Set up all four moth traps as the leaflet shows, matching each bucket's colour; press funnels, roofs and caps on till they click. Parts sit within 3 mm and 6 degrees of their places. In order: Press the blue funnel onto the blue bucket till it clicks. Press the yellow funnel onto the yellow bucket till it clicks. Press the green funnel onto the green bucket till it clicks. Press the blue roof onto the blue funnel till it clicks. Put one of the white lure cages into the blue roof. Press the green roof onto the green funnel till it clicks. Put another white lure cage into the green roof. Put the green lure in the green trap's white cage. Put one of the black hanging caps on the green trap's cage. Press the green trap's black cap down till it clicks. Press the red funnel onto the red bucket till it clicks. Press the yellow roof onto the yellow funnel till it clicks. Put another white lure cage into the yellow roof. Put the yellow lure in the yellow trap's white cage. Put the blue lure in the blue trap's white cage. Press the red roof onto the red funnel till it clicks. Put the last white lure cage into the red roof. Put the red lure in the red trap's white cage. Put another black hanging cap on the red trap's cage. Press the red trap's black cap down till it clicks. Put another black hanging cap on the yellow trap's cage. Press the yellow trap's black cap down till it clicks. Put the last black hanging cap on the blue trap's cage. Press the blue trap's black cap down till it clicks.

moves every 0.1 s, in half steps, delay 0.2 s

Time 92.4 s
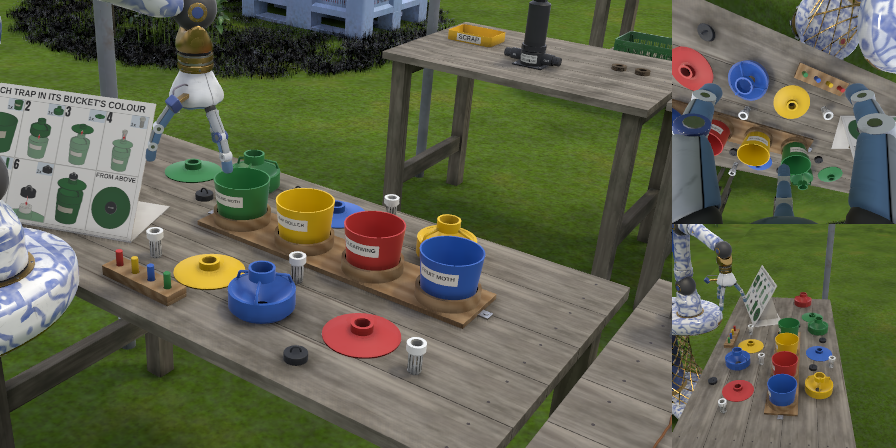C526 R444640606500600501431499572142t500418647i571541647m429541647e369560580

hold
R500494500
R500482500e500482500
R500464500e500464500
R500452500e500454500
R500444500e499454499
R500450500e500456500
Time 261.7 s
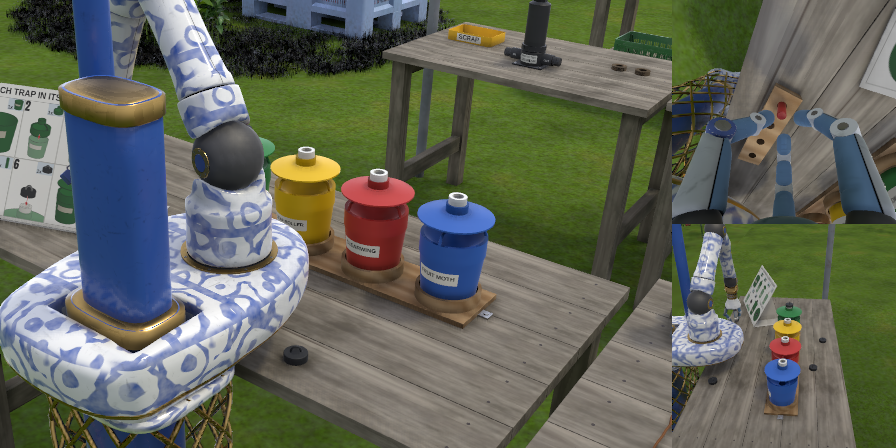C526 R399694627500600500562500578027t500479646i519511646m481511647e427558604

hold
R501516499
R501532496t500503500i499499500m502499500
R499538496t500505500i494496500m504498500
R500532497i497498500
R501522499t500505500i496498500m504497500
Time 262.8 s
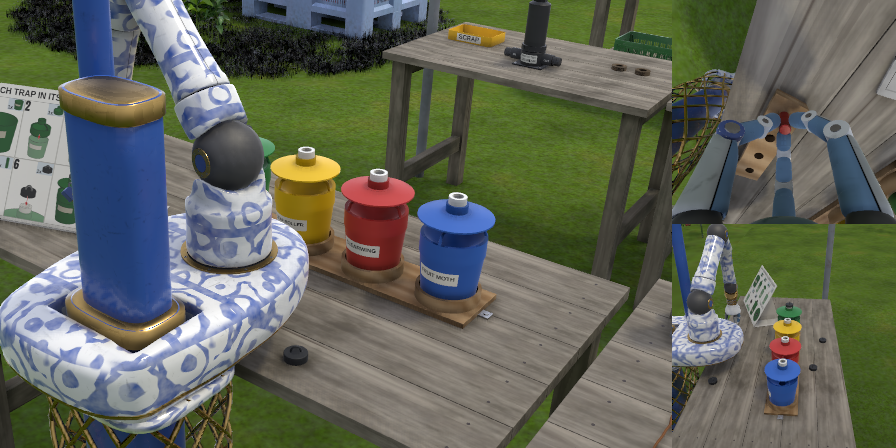C526 R399703626500600500562500578013t500487647i513507647m487507647e422564608

R503490500t500519489i477486483m524487483
R503476500i477487483
R508456503m523487484
R517440509
R542436520
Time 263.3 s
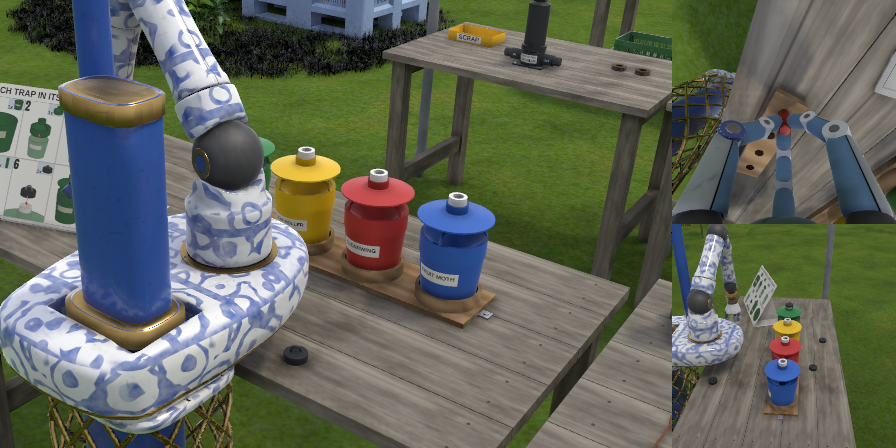C526 R400701626500600500562500578008t500489645i511506645m490506645e423562607

R566438530
R585442538
R592446539
R593448538
R593448538
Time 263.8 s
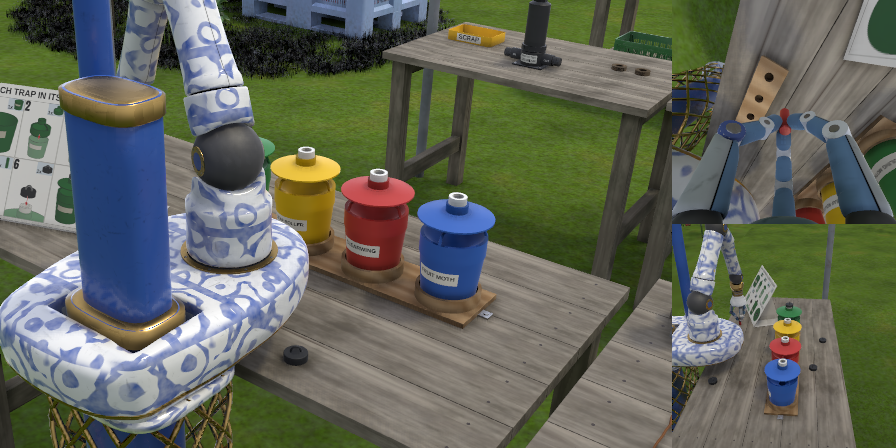C526 R412685632499600500562500578008t500489645i511506645m490505645e440552601

R593448535
R594448531
R597446528
R596446523499498499500
R597446519
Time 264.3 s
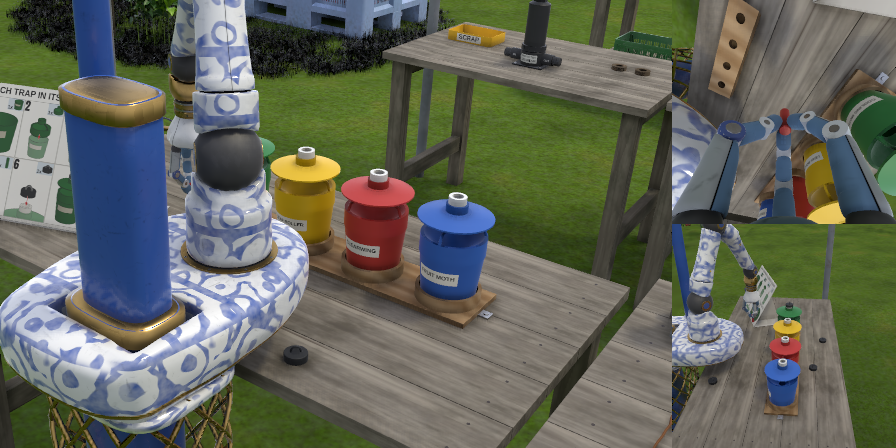C526 R437671642499600500562501578008t500489645i511506645m490505645e455546593

R597446516
R599446509
R602448507
R605458501
R608466498500498497500
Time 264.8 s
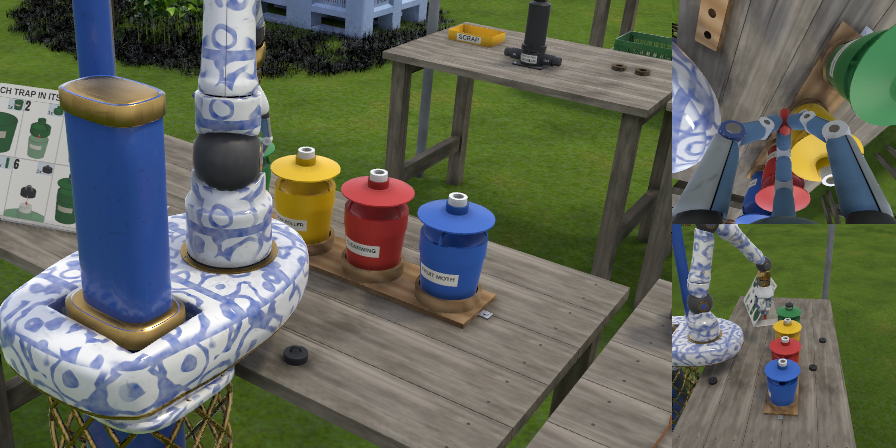C526 R463657647499600500561501579008t500489645i511506645m490505645e462543583

R609472491
R609476485
R610476481
R609478480
R608480476
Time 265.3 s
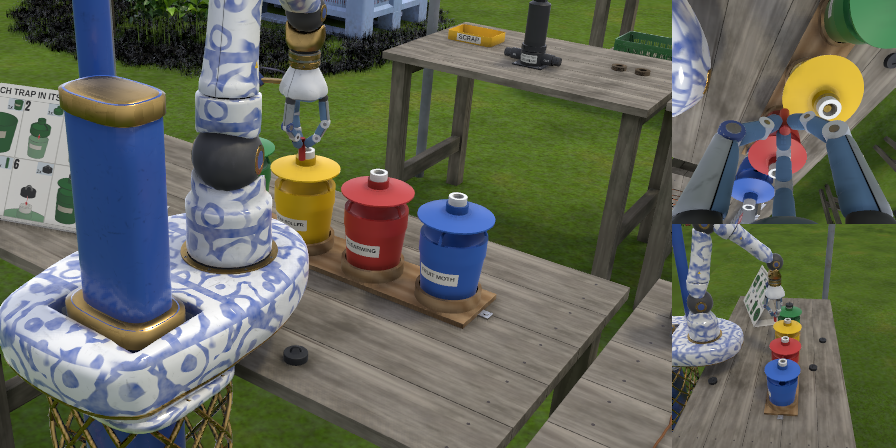C526 R491647645499600500561500580008t500489645i511506645m490505645e467542580

R603484474
R592494477499498499500
R575506479
R551512486
R530512490
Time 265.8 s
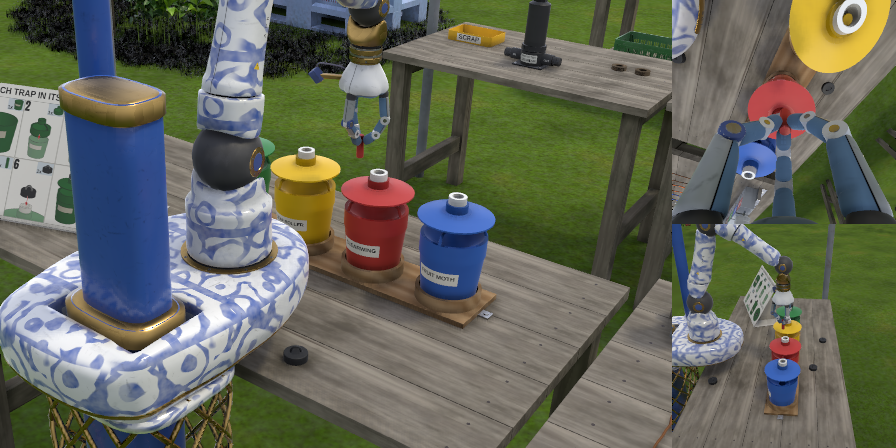C526 R518643640499600500560500580008t500489645i511506645m490505645e473543583

R511508497
hold
hold
hold
hold
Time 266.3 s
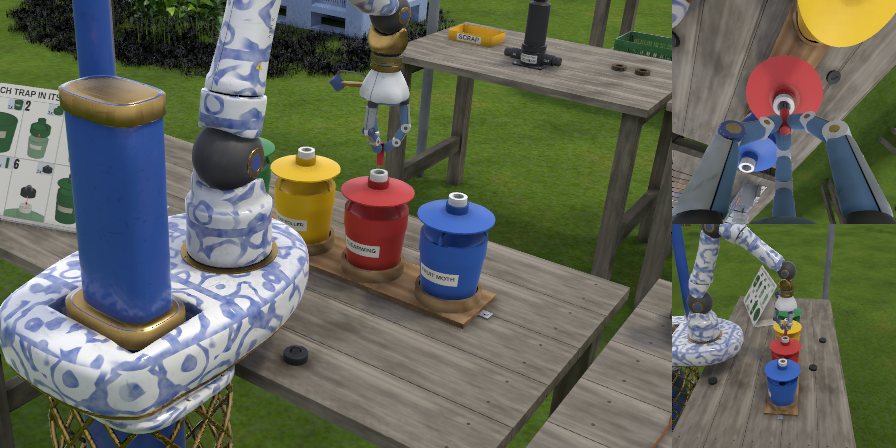C526 R526646638499600500560500580008t500489645i511506645m490505645e476545586

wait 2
R500504497500500503500
R500510497501500504500
R501514499t500519489i477486484m523488485
R500516500
R500518500
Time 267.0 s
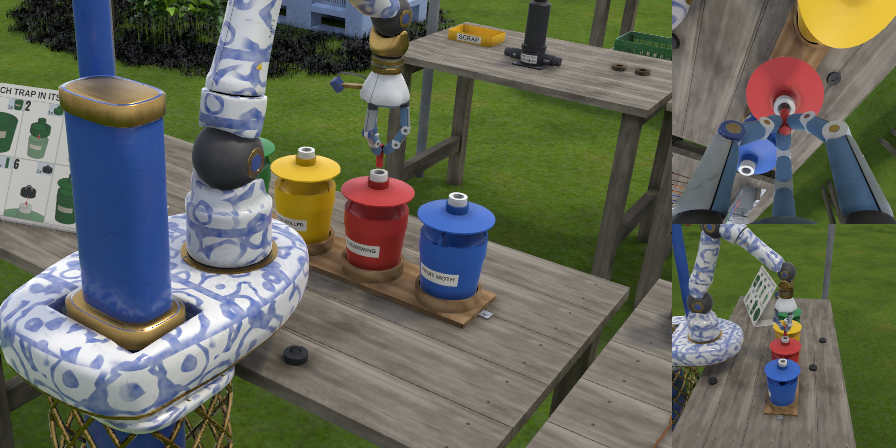C526 R525647637498600501560501580008t500489645i511506645m490506645e476545587

R500522500
R500524500
R500524500t500514492i482489488m518490489
R499520499t500505498i494496497m506496497
R500516500t500499500i501500500m499500500
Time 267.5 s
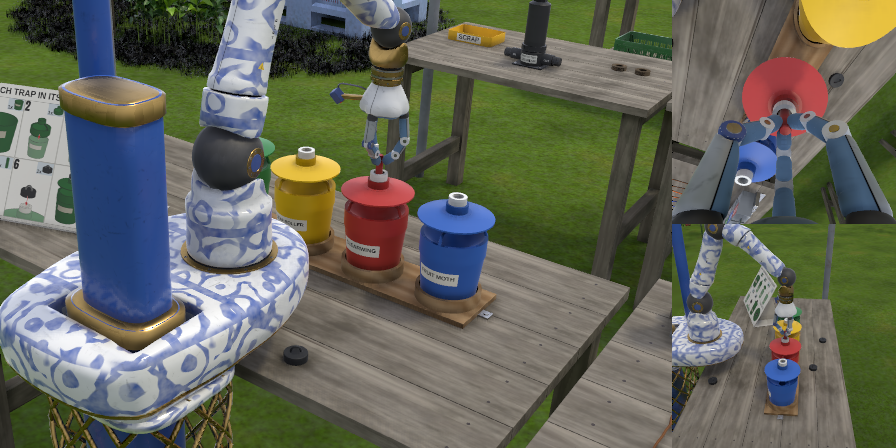C526 R526652637498600501560501580008t500489645i511506645m490506646e478546589

R500508500t500499500i501501500m499501500
Rt500499499i501501499m499501499
Rt500498499i501501499m499501499
Rt500494500i505503500m495503500
Rt500493501i506503501m494503501
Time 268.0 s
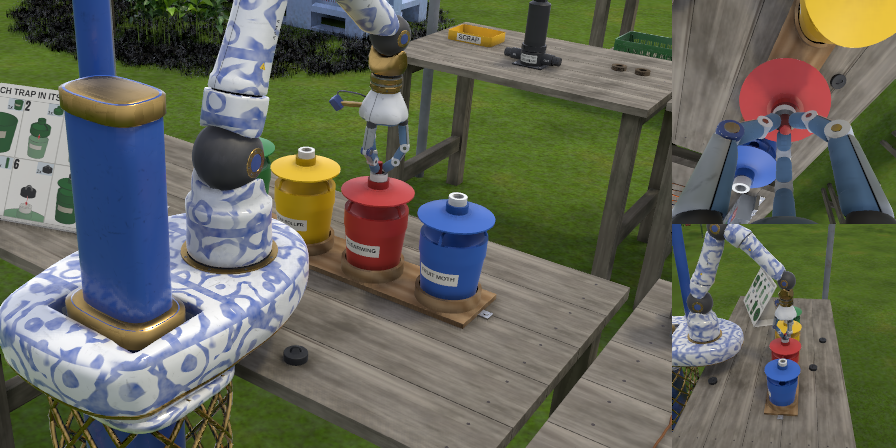C526 R525655637498600501560501580013t500487646i513508645m488507646e479546591

Rt500494501i504502501m495503501
hold
hold
hold
hold
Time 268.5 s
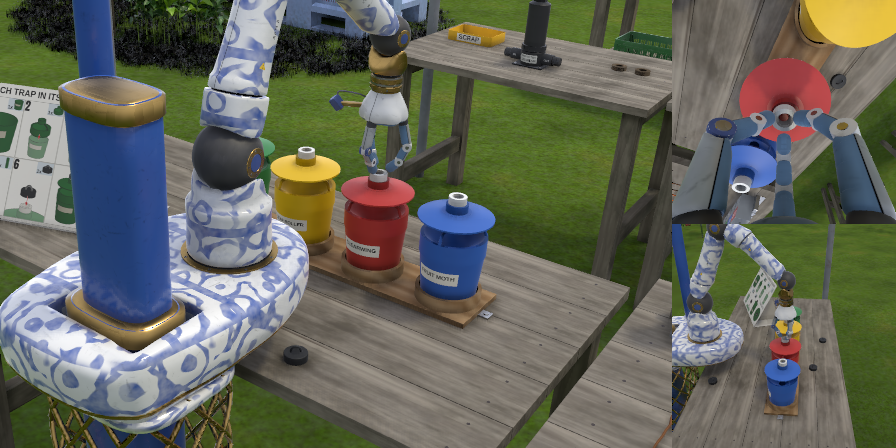C526 R525655637498600501560501580026t500479646i518510646m482510646e479546590

hold
hold
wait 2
R501494507t500495500i504502500m496502500
R501488516499502501500t500490500i509505500m491505500
R502484537500504500500t500486500i512507500m488507500
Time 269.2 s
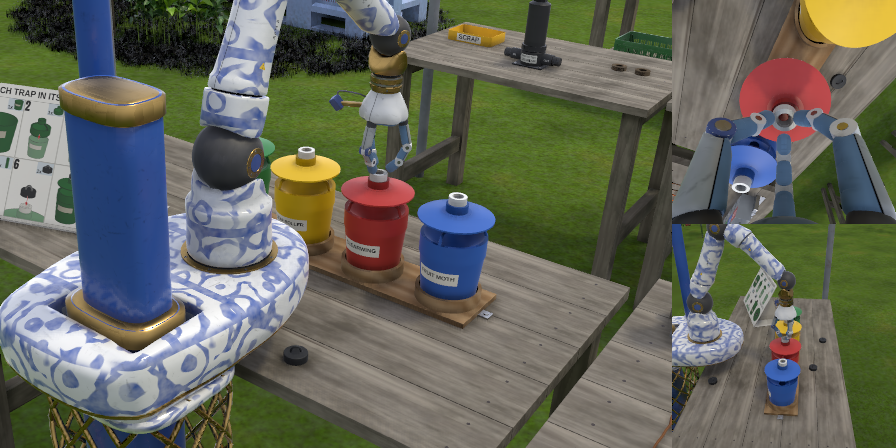C526 R525655637498600501560501580026t500479646i518510646m482511647e479546590

R504486558500506500500
R506498578499510499500
R509516592500510497500
R509538595500510497500
R506556589501510499500
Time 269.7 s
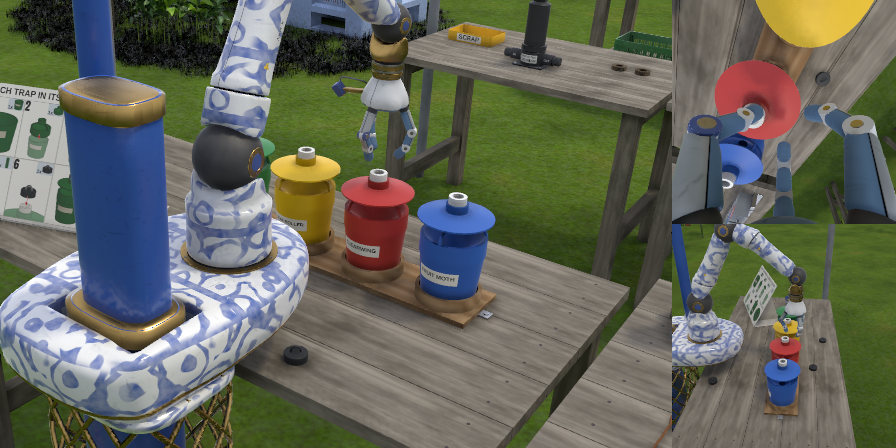C526 R526653651498600499564502577054t500465646i530517646m470517647e480549597

R504574575501508499500
R504588561503506497500
R505598545503504497500
R504602535501504499500
R503604528501504499500
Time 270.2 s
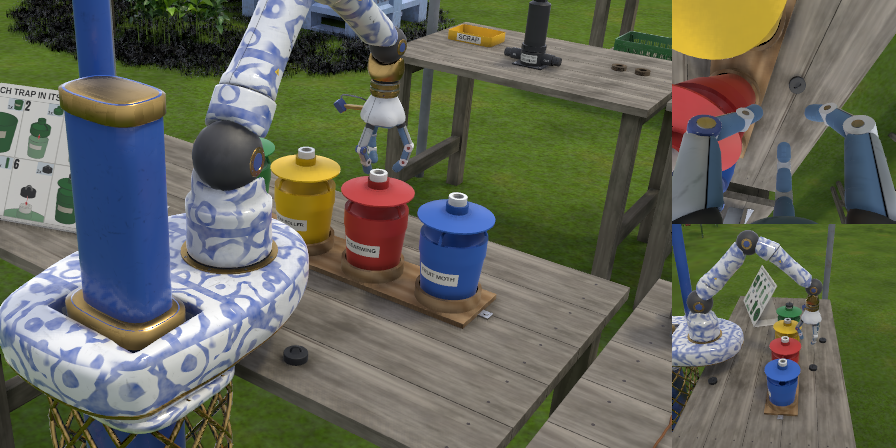C526 R528671671499600499570501572055t500464646i531518646m469518647e486562616

R501602524
R501588516
R501572510
R500550506
R500530503
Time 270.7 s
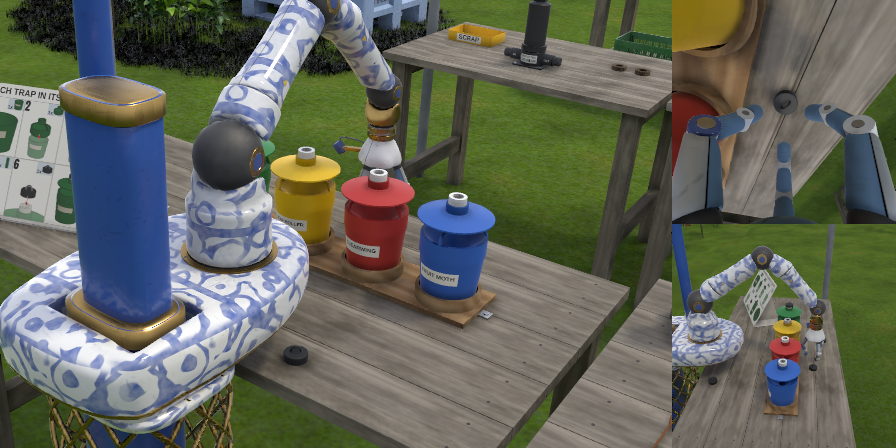C526 R528696678500600499571501570055t500464646i531518646m469518647e492578629

R500512500
hold
R500500500500502500500
hold
hold
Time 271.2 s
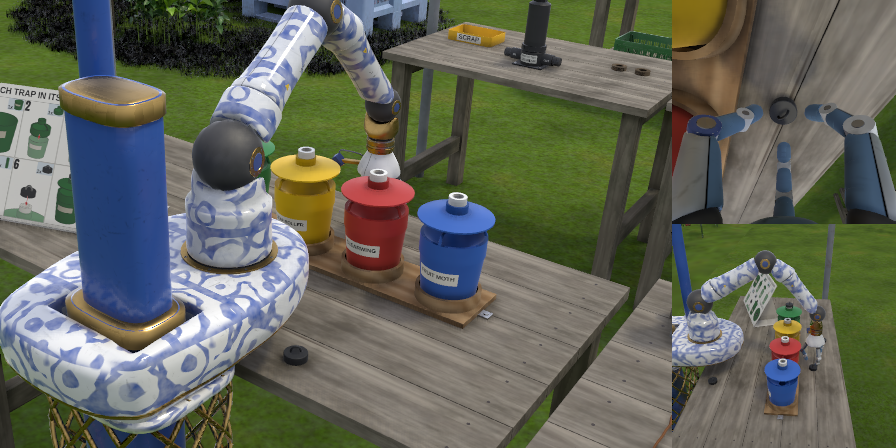C526 R528702678500600500571500570055t500464646i531518646m469518647e493582632

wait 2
R503520497
R504542496
R503548497
R501542499t500502500i498499500m502499500
R500528497t500504500i496498500m504498500
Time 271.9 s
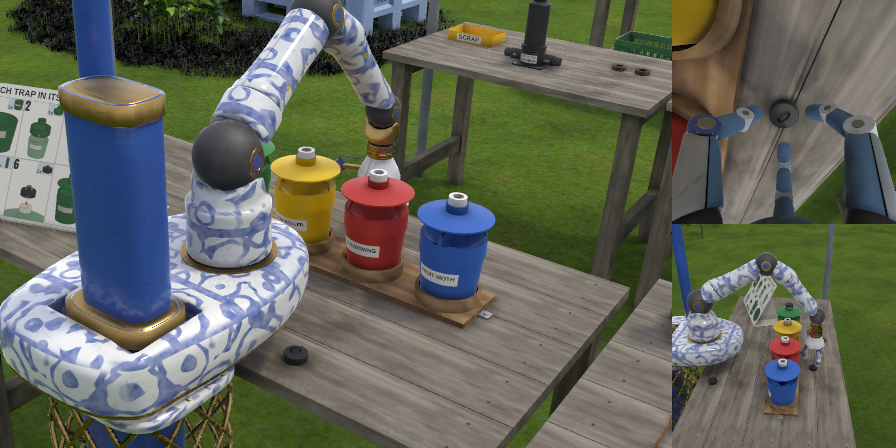C526 R529706678500600499572501569055t500464646i531518646m469518647e494585633

R501516499
R500508500t500504500i497498500m504498500
Rt500504500i497498500m504498500
Rt500504500m504498500
Rt500504500i497498500m504498500
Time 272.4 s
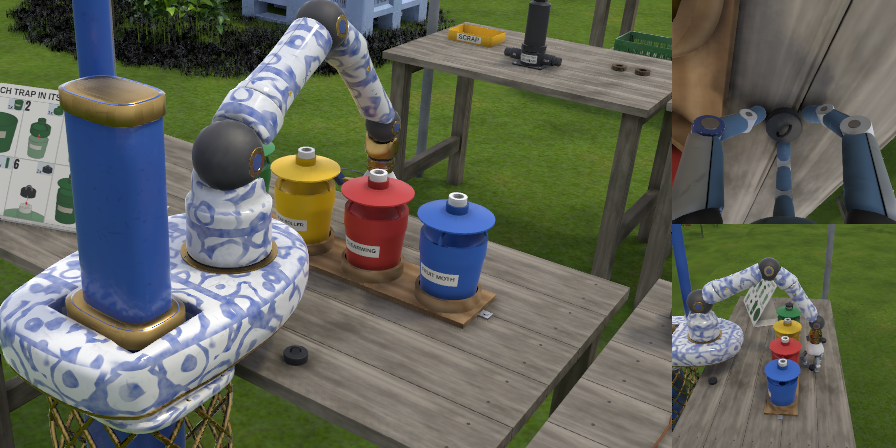C526 R529712678500600500572500569048t500468646i528516646m472516646e496590634

Ri497499500
R499500499t500504499i495497499m506496498
R499494499t500508497i489494496m512493495
R499482499t500512495i485491493m517490492
R500460497m515491493
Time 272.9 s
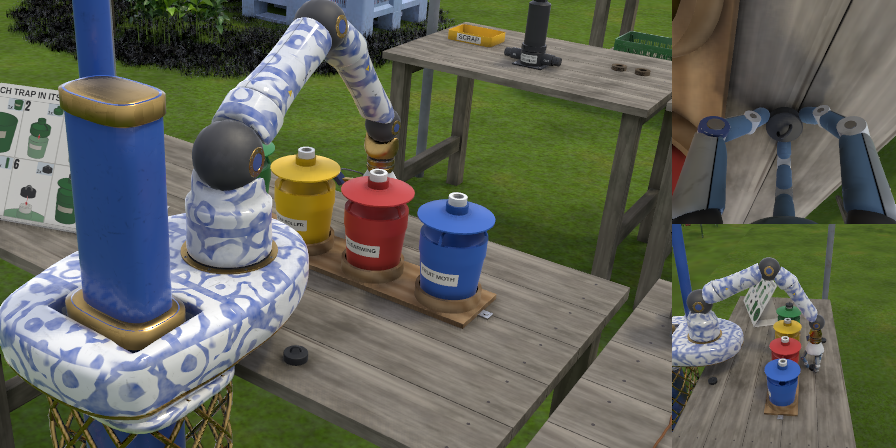C526 R529712678500600500572500569040t500473646i524514646m476514646e496589634

R499440496i486493494
R500420492e476444476
R499404487500500500500
R497396483
R497394480
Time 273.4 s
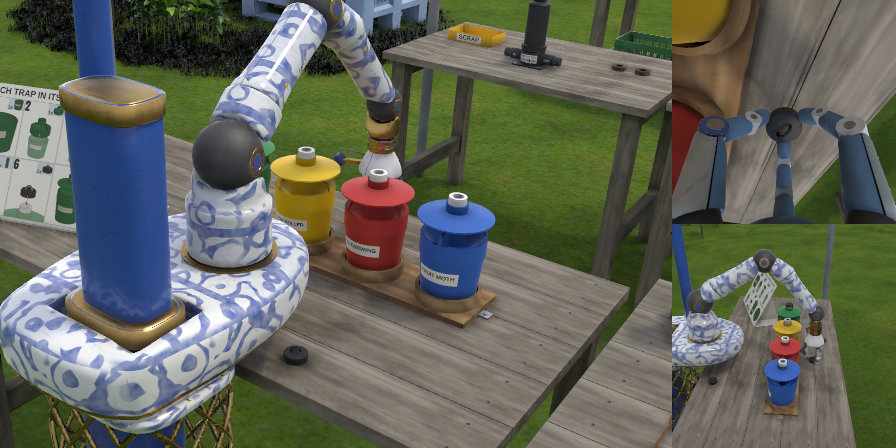C526 R529698676500600500572500570037t500474645i523513645m477513645e493581631

R497396477
R499398473
R498402463
R496408450
R494420433499502501500
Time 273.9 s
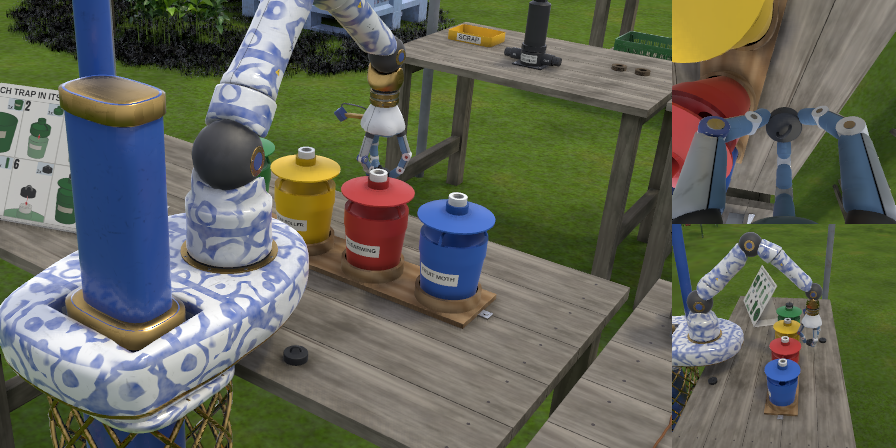C526 R528671670500600501572500570037t500474645i523513645m477513645e487564619

R492432421
R492444412
R492454412i487492494m514491494
R492468421
R494480431
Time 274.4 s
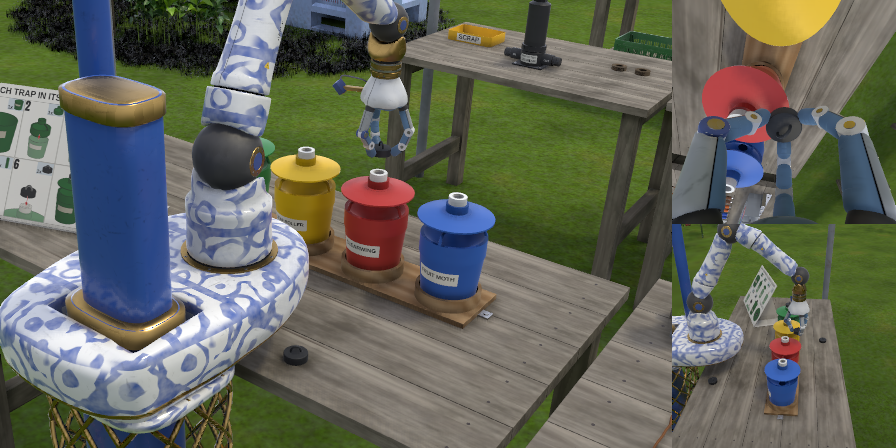C526 R527652651500600501572499569037t500474645i523513645m477513645e480550600

R495494452499502501500
R497500472
R499502487
hold
hold
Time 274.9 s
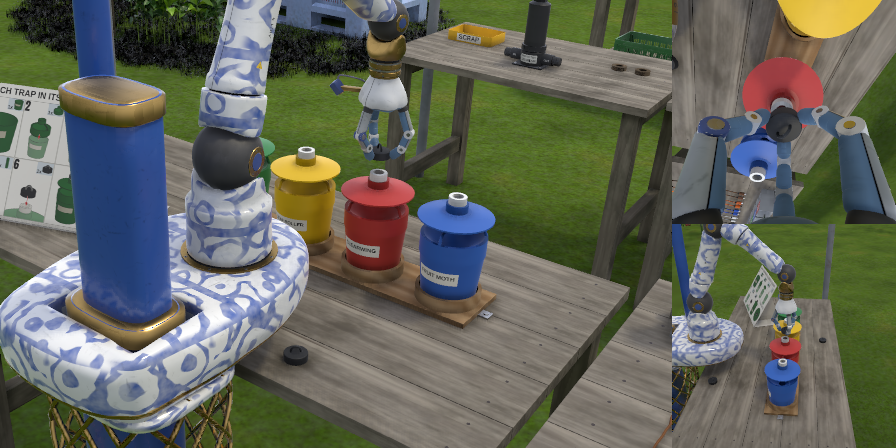C526 R525649638500600501573500569037t500474645i523513645m477513645e476545588

hold
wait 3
R503510500
R504520499
R501526499
R499526499
